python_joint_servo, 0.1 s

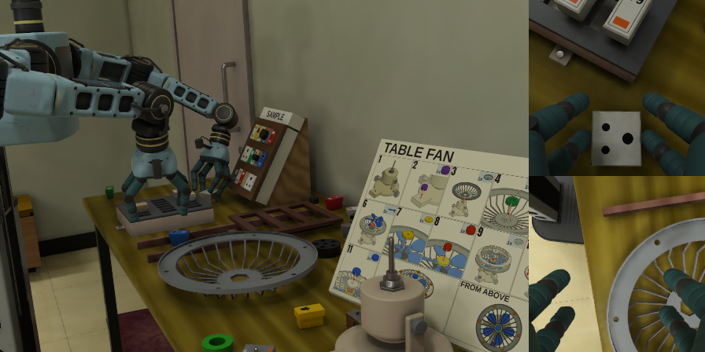R joints 84 98 -98 138 92 -71 31, 299 -282 151, -3 26 -97, 99 12 0, 78, tips 19 -47 131, 19 47 131, -19 47 131, -19 -47 131. L joints 75 54 -102 81 112 -75 -28, 424 263 42, -34 -32 -88, -68 73 0, 43, tips 19 29 131, 19 -31 131, -19 -30 131, -19 30 131. Torso joints 740. Base. Camera 343 -1472 481, 14 96 -23, 99 -16 -6
right.servo_j([1.458, 1.711, -1.719, 2.406, 1.613, -1.243, 0.534])
right.gripper.move(0.078)
right.move_thumb(0.019, -0.047, 0.131)
right.move_index(0.019, 0.047, 0.131)
right.move_middle(-0.019, 0.047, 0.131)
right.move_ring(-0.019, -0.047, 0.131)
left.servo_j([1.302, 0.939, -1.788, 1.406, 1.952, -1.310, -0.480])
left.gripper.move(0.043)
left.move_thumb(0.019, 0.029, 0.131)
left.move_index(0.019, -0.031, 0.131)
left.move_middle(-0.019, -0.030, 0.131)
left.move_ring(-0.019, 0.030, 0.131)
torso.move(0.740)
base.move(0.000, 0.000, 0.000)

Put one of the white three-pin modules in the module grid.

right.move_middle(-0.019, 0.046, 0.131)
right.move_ring(-0.019, -0.046, 0.131)
left.servo_j([1.302, 0.940, -1.788, 1.408, 1.951, -1.310, -0.478])
left.gripper.move(0.022)
left.move_thumb(0.019, 0.018, 0.128)
left.move_index(0.019, -0.014, 0.127)
left.move_middle(-0.019, -0.013, 0.127)
left.move_ring(-0.019, 0.013, 0.127)
